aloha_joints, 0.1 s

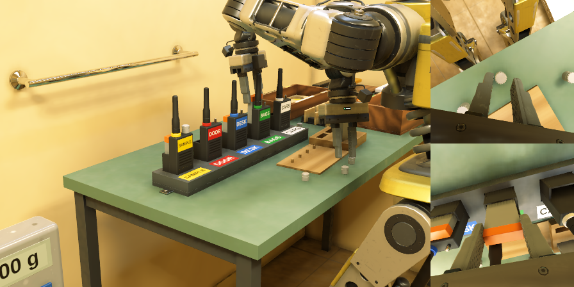R joints 90 12 -91 73 -81 95 -122, 466 -29 943, -18 -1 -98, 5 -100 0, 47. L joints 100 -7 -117 118 -75 63 78, 169 -15 852, -23 17 -96, 60 80 0, 24. Torso joints 397. Base. Camera -425 1123 1276, 63 -71 -31, -75 -67 0
[1.753, -0.124, -2.037, 2.063, -1.309, 1.096, 1.355, 0.22, 1.572, 0.216, -1.581, 1.271, -1.410, 1.664, -2.126, 0.43, 0.397, 0.000, 0.000, 0.000]

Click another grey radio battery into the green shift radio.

[1.753, -0.123, -2.038, 2.062, -1.309, 1.096, 1.354, 0.22, 1.526, 0.213, -1.605, 1.263, -1.443, 1.619, -2.137, 0.34, 0.397, 0.000, 0.000, 0.000]
